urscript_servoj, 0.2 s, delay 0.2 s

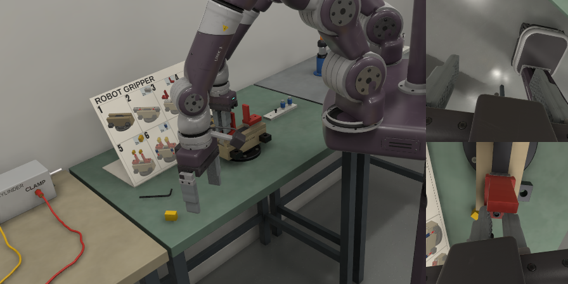R joints -23 41 32 69 0 38 120, 484 -6 120, 0 0 -100, -99 13 0, 17. L joints 43 22 19 108 0 31 -43, 322 434 207, 0 0 -100, 0 -100 0, 94. Torso joints 837. Base. Camera -99 1131 764, 42 -77 -47, -90 -42 -12
servoj([-0.4045, 0.7090, 0.5557, 1.2096, 0.0053, 0.6645, 2.1008]) # right
rq_move(208) # right
servoj([0.7507, 0.3756, 0.3357, 1.8908, 0.0001, 0.5402, -0.7509]) # left
rq_move(0) # left
set_torso([0.837])
set_base([0.000, 0.000, 0.0000])

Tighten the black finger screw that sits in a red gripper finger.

servoj([-0.4060, 0.7090, 0.5536, 1.2130, -0.0018, 0.6616, 1.1577]) # right
